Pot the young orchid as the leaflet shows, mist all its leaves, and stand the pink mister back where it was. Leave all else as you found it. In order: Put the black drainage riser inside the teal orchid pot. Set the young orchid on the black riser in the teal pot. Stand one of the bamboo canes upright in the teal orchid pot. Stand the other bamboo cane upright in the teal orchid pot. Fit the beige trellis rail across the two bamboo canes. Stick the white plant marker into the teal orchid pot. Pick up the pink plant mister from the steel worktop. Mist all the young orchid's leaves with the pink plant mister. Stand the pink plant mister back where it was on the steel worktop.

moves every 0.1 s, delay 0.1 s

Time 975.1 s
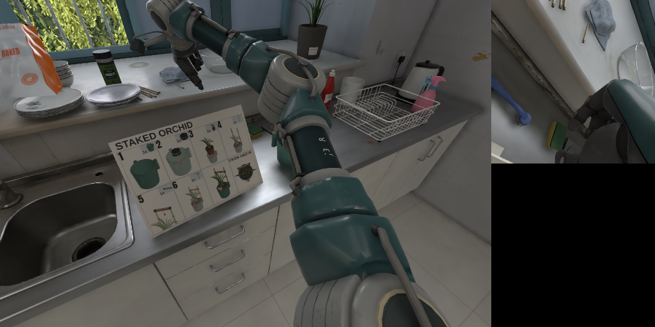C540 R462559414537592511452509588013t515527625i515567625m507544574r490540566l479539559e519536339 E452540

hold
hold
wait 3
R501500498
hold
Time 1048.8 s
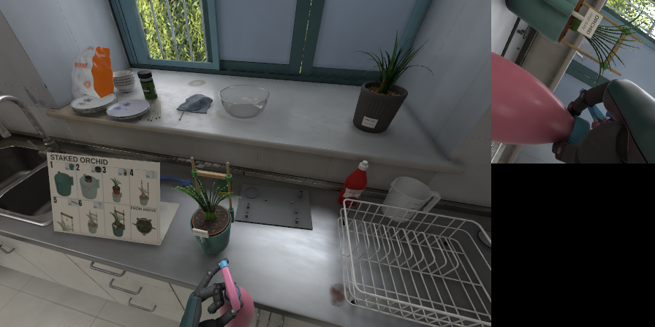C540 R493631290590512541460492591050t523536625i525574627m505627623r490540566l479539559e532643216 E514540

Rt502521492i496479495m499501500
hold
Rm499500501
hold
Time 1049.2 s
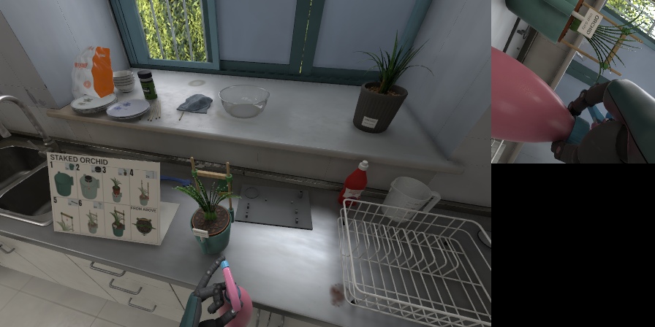C540 R493631290590512541460492591053t524536625i525574627m505634619r490540566l479539559e532643216 E514540

hold
hold
hold
hold
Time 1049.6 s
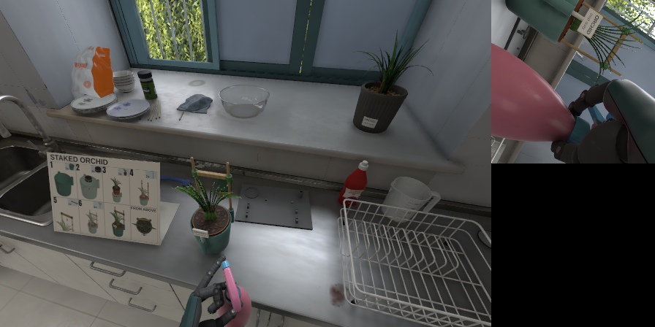C540 R493631290590512541460492591053t524536625i525574627m504634620r490540566l479539559e532643216 E514540

hold
hold
R496499501500499500500e500500508
R491499502500498500500e499500514
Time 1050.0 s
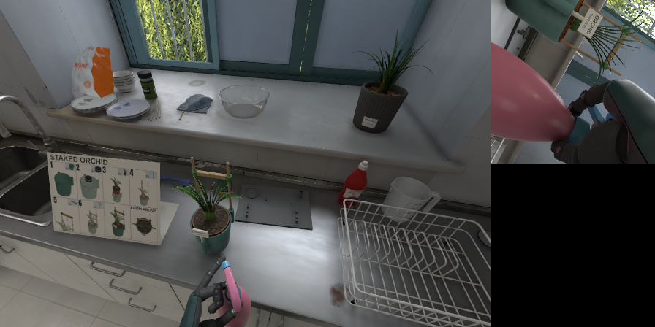C540 R493631290590512541460492591053t524536625i525574627m504634620r490540566l479539559e532643217 E514540

R485499504500497500500t502521492e497500518
R481499505500496500500e493499515
R483499504501496500500
R488499502501497501500
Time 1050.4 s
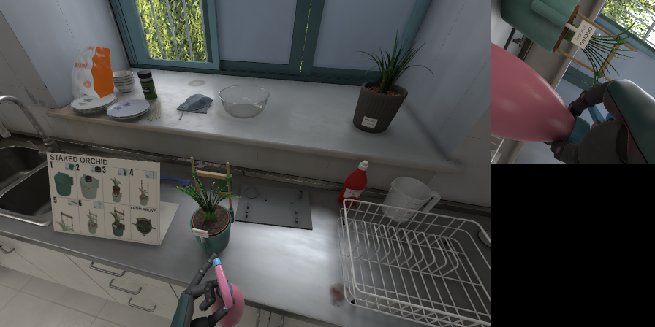C540 R488631292589512545456492589053t525536625i525574627m504634620r490540566l479539559e530642222 E514540

R494499501t501521492
hold
hold
hold
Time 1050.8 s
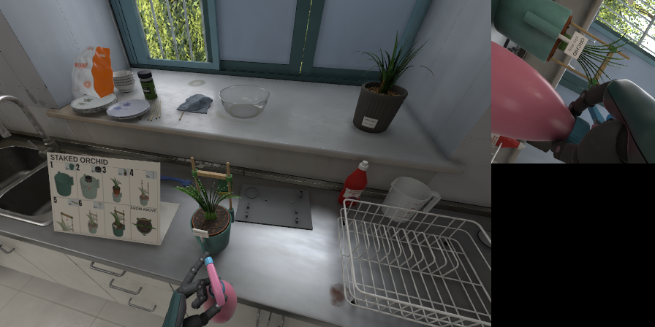C540 R485631293587512547454491588053t525536625i525574627m504634620r490540566l479539559e529642223 E514540

Ri497480495
hold
Rm500500499
Rm500492504
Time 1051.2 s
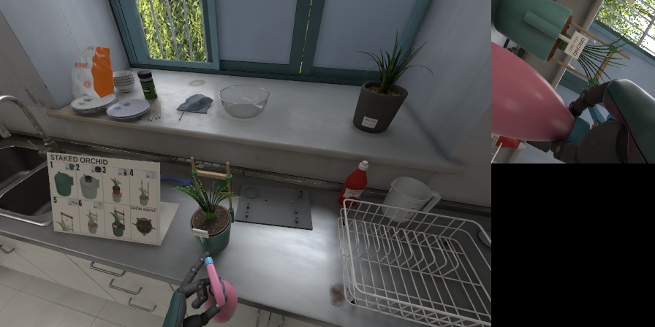C540 R485631293587512547454491588053t525536625i524574627m504634620r490540566l479539559e529642223 E514540

Ri498480495m499482509
Rm499482508
Rm499482507
Rt500522492m499481506
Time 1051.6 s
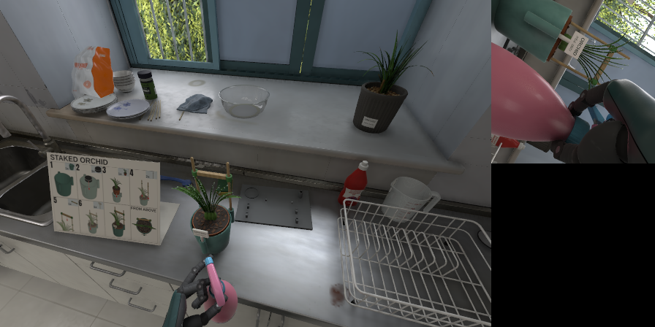C540 R485631293587512547454491588047t525535625i525574627m503622626r490540566l479539559e529642223 E514540

Rm499481505
Rm499481505
R500500499500500500500i498482496m500481504
Rt498523491m502481503
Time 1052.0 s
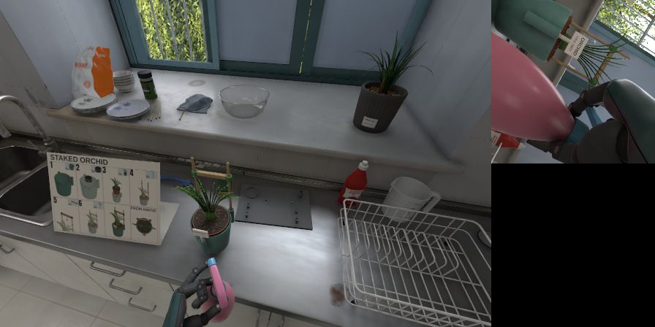C540 R485631293587512547454492588044t527534625i525573626m501613629r490540566l479539559e529642223 E514540

Ri498483496m503481503
hold
hold
hold
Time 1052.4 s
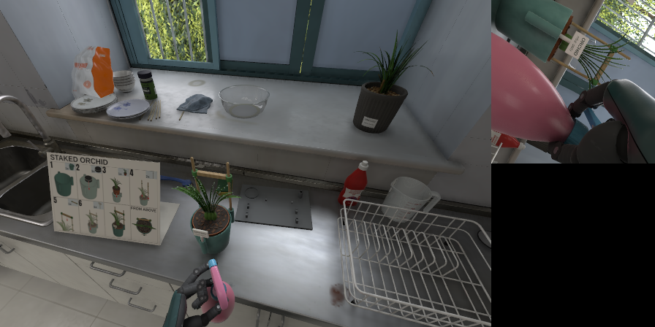C540 R485631292587512547454492588041t527533625i525572626m503607630r490540566l479539559e529642223 E514540

hold
Rm500512497
Rm500518494
Rm501518493
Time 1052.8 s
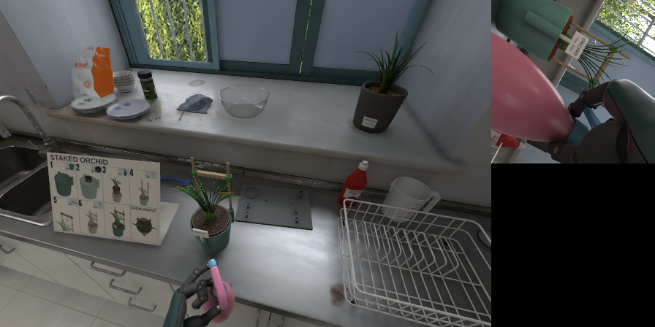C540 R485631292587512547454492588045t526533625i525572627m502616628r490540566l479539559e529642223 E514540

Rt501522492i497482496m503517491
Rm501514492
Ri497480495m499508496
Rt502520492m499500500
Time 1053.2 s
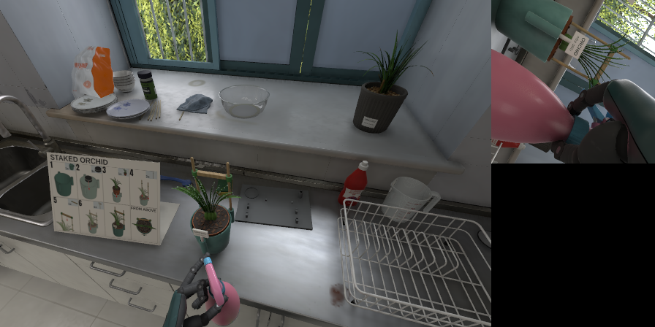C540 R485631292587512547454492588055t525536625i526574627m504636618r490540566l479539559e529642223 E514540

hold
hold
Rm501499500
Rm500490505
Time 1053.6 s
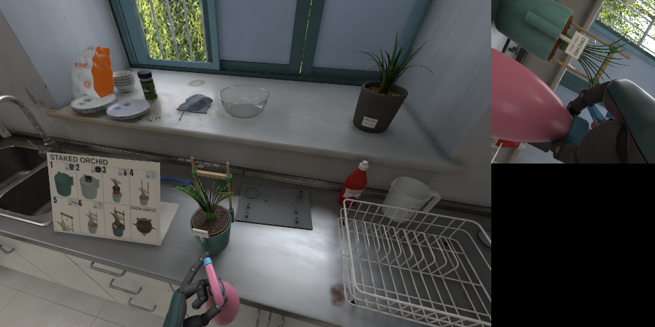C540 R485631292587512547454492588054t526536624i526574627m503635619r490540566l479539559e529642223 E514540

Rm500482509
Rm499482508
Rm499482506
Rm499481505
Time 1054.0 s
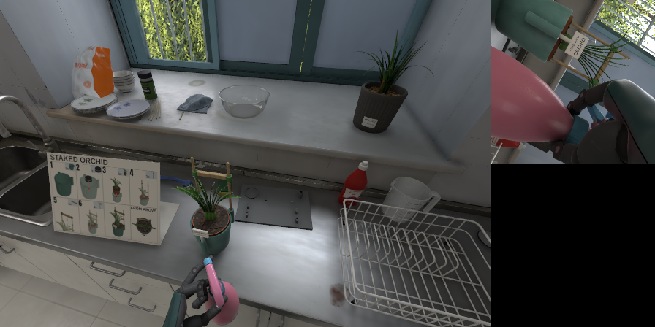C540 R485631292587512547454492588046t526535625i526574627m503620626r490540566l479539559e529642223 E514540

Rt500521492m500481505
Ri497482496m501481504
Rt498522492i497483496m502481504
Rm502481503
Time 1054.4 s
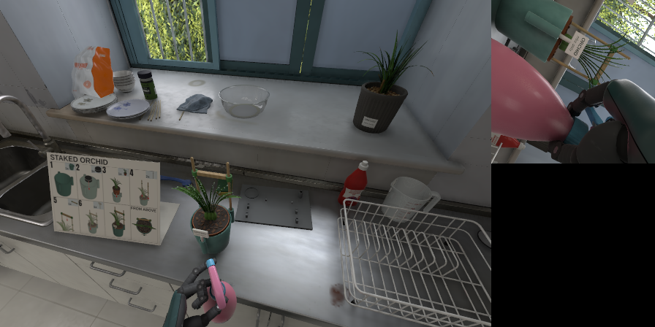C540 R485631292587512547454492588043t528534625i526572626m501611629r490540566l479539559e529642223 E514540

hold
hold
hold
hold
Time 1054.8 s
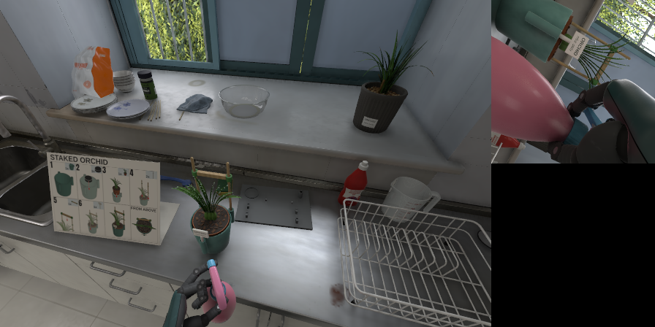C540 R485631292587512547454492588041t528533625i526571626m502606630r490540566l479539559e529642223 E514540

Rm500512497
Rm500518494
Rm501518493
Rt501522492m502517491
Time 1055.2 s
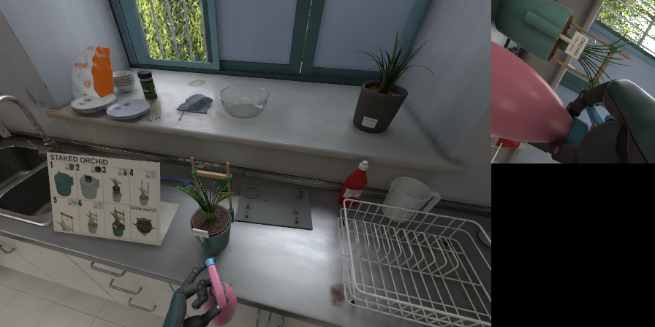C540 R485631292587512547454492588047t525534625i526573627m502621626r490540566l479539559e529642223 E514540

Ri496481496m500511495
Rt502520492i496481495m499504498
Rm499501500
hold
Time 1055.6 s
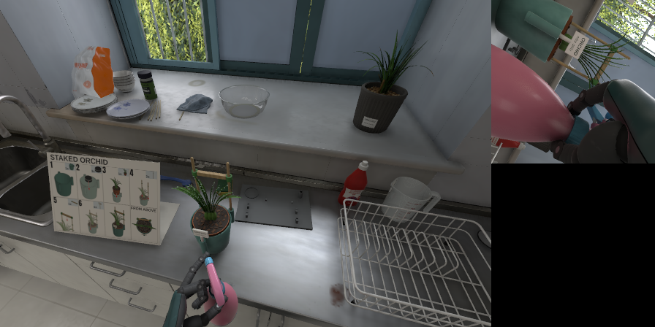C540 R485631292587512547454492588053t526535624i526574627m502634620r490540566l479539559e529642223 E514540

hold
E498500
E484500
E457500
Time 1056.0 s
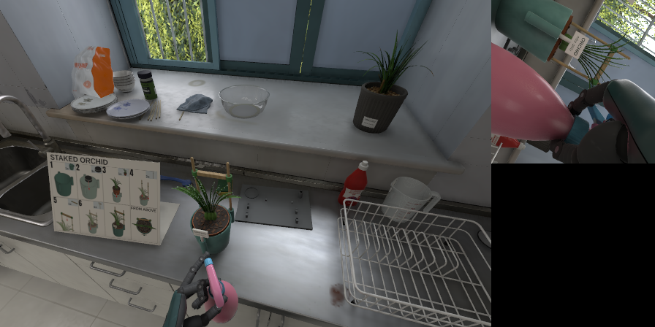C540 R484631292587512548453492588053t526536624i526574627m502634620r490540566l479539559e529642223 E513540

E423500
E391500
E368500
E356500
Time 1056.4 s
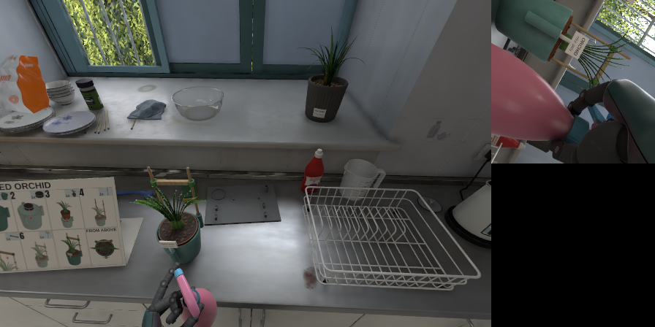C540 R464631284567512573427492568053t526536624i526574627m502634620r490540566l479539559e529642233 E494540

E357500
E371500
E397500
R500499499 E431500
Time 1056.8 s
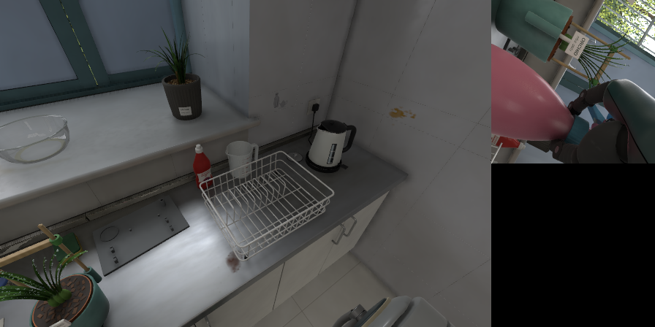C540 R437631254514512598402492515053t526536624i526574627m502634620r490540566l479539559e520642248 E460540

hold
hold
hold
hold
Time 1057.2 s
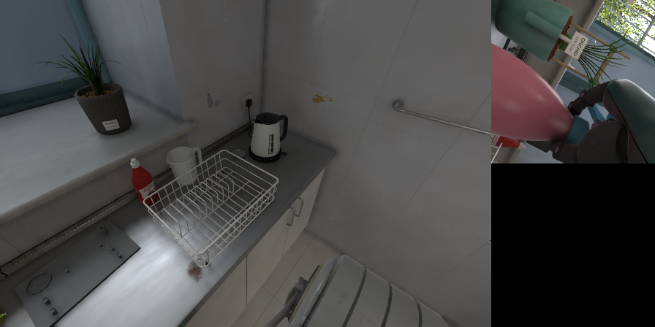C540 R433631243497512599400492498053t526536624i526574627m502634620r490540566l479539559e516642251 E450540

hold
hold
R500499500
R500497505501500501500
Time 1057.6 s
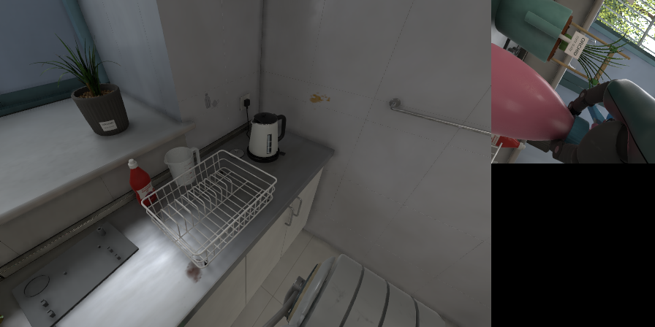C540 R433631243496512599400492497053t526536624i526574627m502634620r490540566l479539559e516642251 E450540

R500495511503499502500
R500491520505499503500
R500487529506499504500
R501484537507499504500
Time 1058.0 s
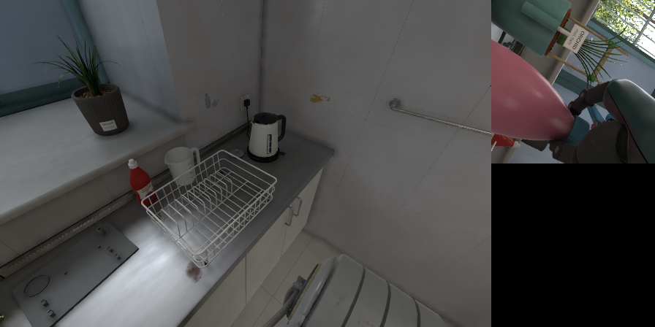C540 R433629248495508600401490496053t526536624i526574627m502634620r490540566l479539559e516643256 E450540

R501482542509499505500
R502482545509499505500e506495546
R502482546509498505500
R503482546508498505500
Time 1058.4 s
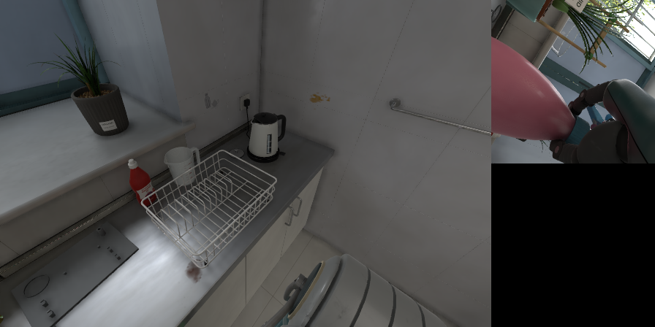C540 R434620268493495600402483492053t526536624i526574627m502634620r490540566l479539559e520641278 E450540

R505483545508499505500
R506483544508499505500
R506483544507499504500e516482543
R507484545507499504500e517479543
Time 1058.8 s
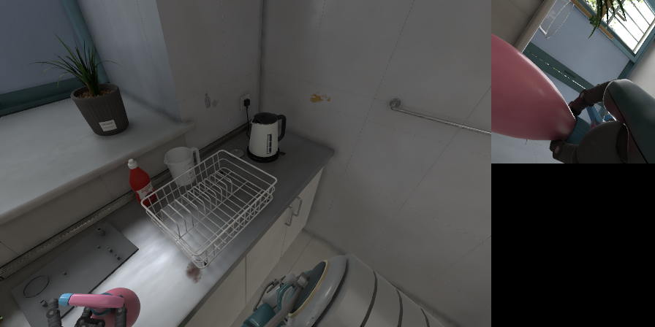C540 R435614285492484598403479489053t526536624i526574627m502634620r490540566l479539559e525637291 E450540

R507484546507499504500e520476540
R508485545506499504500e523474537
R510484545506499504500e524472534
R511486545506499503500e525470532
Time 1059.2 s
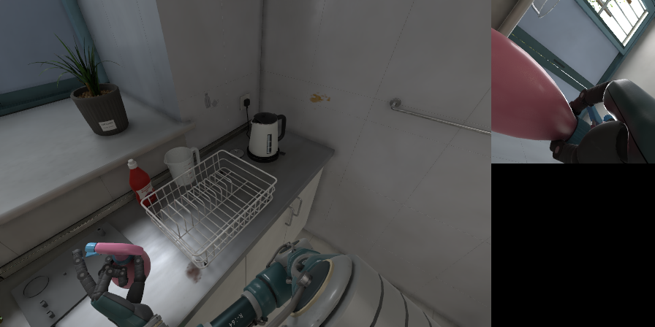C540 R438607305491475596404475485053t526536624i526574626m502634620r490540566l479539559e533627307 E450540

R511486544505499503500m500499501e525468529
R512486544504499503500e525467525
R513487544504499503500e525466522
R514488545504499503500
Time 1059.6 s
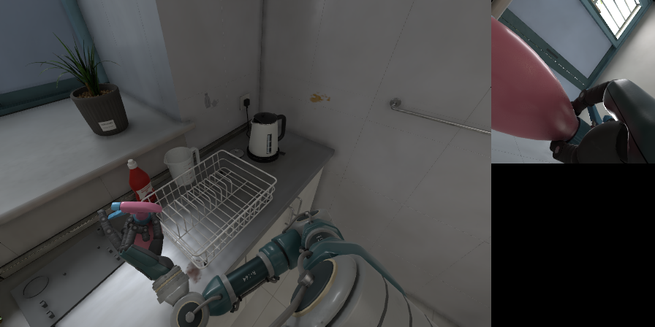C540 R444600327490467594406472481052t526536624i526573626m502633620r490540566l479539559e546610322 E450540

R514487545504499503500
R515487544504499502500
R516488544504499502500
R518489544503499502500
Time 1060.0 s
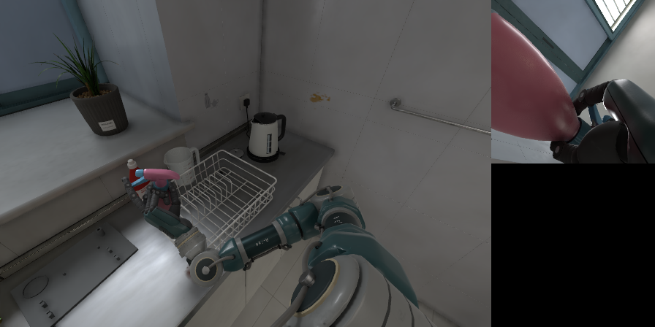C540 R449596344490463592407471478052t526536624i526572626m502633621r490540566l479539559e554599326 E450540

R518490543502499502500
R519490543502499502500
R518491540502499501500
R512494525
